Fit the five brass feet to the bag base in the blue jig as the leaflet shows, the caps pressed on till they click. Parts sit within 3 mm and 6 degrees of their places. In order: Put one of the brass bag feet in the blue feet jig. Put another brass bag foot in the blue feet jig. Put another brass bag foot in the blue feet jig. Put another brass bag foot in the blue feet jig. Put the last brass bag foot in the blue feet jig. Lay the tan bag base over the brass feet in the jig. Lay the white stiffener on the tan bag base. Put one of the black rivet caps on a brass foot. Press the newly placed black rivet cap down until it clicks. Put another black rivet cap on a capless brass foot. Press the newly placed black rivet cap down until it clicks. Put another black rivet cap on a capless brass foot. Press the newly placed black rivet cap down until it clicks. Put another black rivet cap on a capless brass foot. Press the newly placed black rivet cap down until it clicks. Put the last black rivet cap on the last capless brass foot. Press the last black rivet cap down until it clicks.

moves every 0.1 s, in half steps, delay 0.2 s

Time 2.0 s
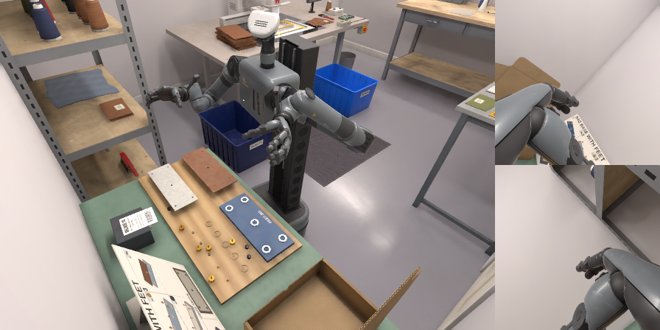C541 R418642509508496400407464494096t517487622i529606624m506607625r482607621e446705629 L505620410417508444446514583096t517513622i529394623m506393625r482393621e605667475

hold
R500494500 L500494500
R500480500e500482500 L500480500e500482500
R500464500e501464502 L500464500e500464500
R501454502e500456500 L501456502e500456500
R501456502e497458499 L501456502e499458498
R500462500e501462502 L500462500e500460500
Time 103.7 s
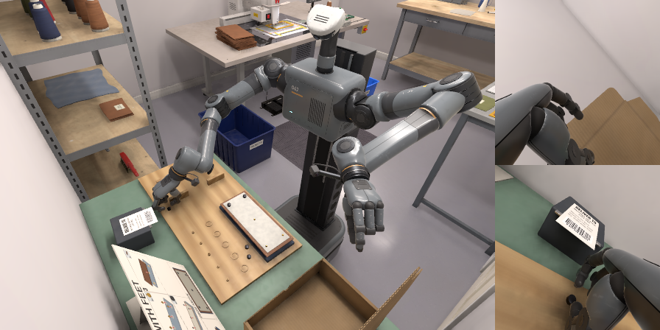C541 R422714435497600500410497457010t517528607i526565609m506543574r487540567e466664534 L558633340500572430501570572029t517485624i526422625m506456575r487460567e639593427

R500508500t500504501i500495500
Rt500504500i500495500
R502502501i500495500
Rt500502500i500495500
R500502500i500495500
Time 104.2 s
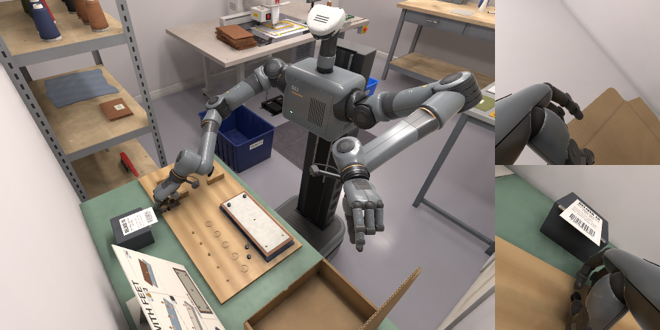C541 R422716434497600500410497457005t517531608i525561609m506543574r487540567e467665533 L558633340500572430501570572029t517485624i526422625m506456575r487460567e639593427

R500504500t500500499i500498498
Rt501505497i500495496m500500498r500500498
Rt501510495i499491494m500500497r500500497
Rt501510495i499490494m500500497r500500497
Rt502511495i499489494m500500497r500500497
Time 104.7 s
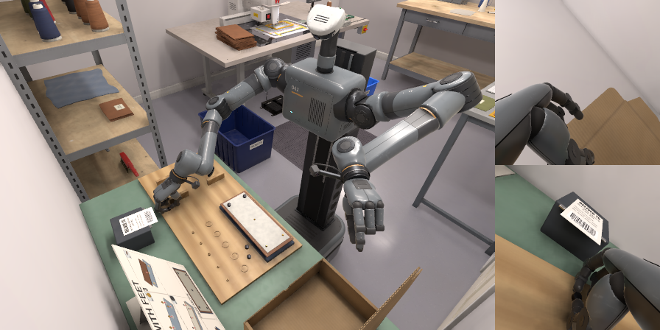C541 R422717435497600499410497457002t517532607i525557608m506544574r487540566e467665533 L558633340500572430501570572029t517485624i526422625m506456575r487460567e639593427

R500500500t502507498i499492497m500500497r500500497
R500494500t503504499i500495498m500500497r500500497
R500486500t503505498i500494497m500500497r500500497
R500470500t502504498m500500497r500500497
R500456500i500495497m500500497
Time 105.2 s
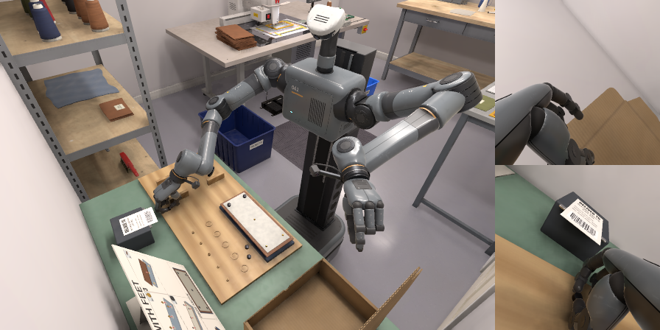C541 R422717435497600500410497457001t516533607i525556609m506544569r487540561e467665534 L558633340500572430501570572029t517485624i526422625m506456575r487460567e639593427

R508440499m500500497r500501498e487476502
R525428495500498500500m500501498e487474502
R556448488500494500500t502505498i500494497r500501499e494486500
R582476482500492500500t502507498i500493496m500501499r500501499e502502494
R596494478500492500500t502508497i499492495r500502499e508510488
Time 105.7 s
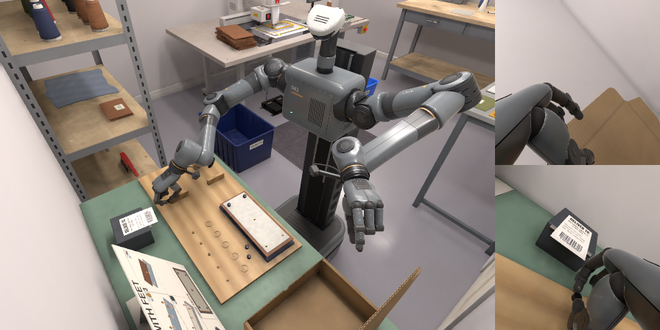C541 R426702434497600499410497456001t517532607i525556609m506544564r487541557e464660534 L558633340500572430501570572029t517485624i526422625m506456575r487460567e639593428

R598498476500490500500t502509497i499491495
R595498476501490498500t502510496i499490494
R596498478501490498500t502509497i499491495
R595498479500492500500t502508497i499492495
R598500479500492500500t503504498i500495497e516506469
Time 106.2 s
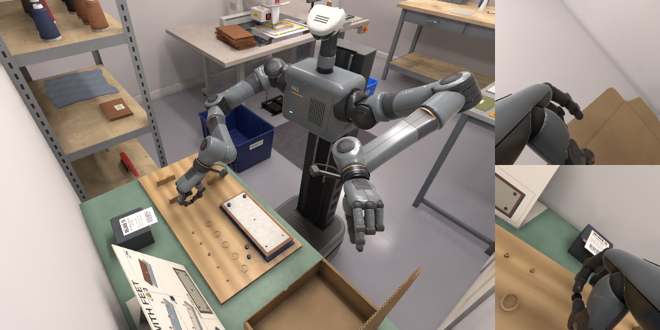C541 R452700427497600499415497448001t516533607i525556609m506545563r486543556e467664530 L558633340500572430501570572029t517485624i526422625m506456575r487460567e639593428

R596500478502490501500
R598498479501490498500
R598498479501490498500t501505498
R596498478500490500500
R592498479500492500500e527500460
